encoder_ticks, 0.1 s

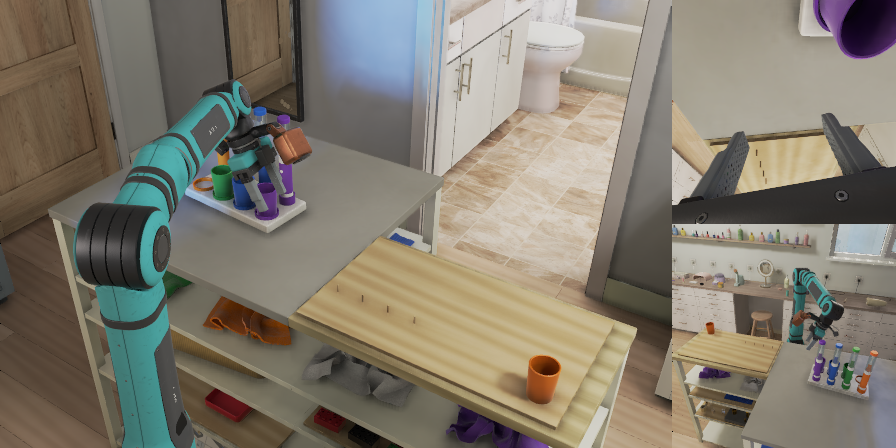R joints -22 -4 101 -24 91 107, 581 115 1013, 3 -42 -91, 99 11 -1, 72. Base. Camera -548 -732 1856, 72 43 -55, 51 -86 -1
1796,1999,3196,1779,3084,3267,72,0,0,2048

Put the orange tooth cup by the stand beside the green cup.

1871,1950,3245,1768,3055,3200,72,0,0,2048
